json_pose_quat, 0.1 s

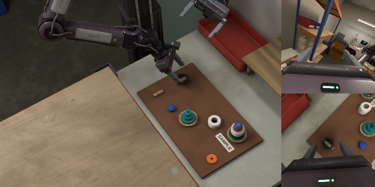R 249 18 75, 30 44 -85, 82 -58 0, 77. L 315 58 379, 48 -88 -7, -82 -47 31, 110. Base. Camera 1231 -412 1429, -57 15 -81, 38 92 -10
{"right": {"position": [0.249, 0.018, 0.075], "rotation": [0.129, -0.854, -0.441, -0.245], "gripper": 0.077}, "left": {"position": [0.315, 0.058, 0.379], "rotation": [0.437, 0.681, -0.268, 0.523], "gripper": 0.110}, "base": [0.000, 0.000, 0.000]}

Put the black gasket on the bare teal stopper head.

{"right": {"position": [0.250, 0.025, 0.062], "rotation": [0.121, -0.856, -0.442, -0.238]}, "left": {"position": [0.316, 0.058, 0.378]}}
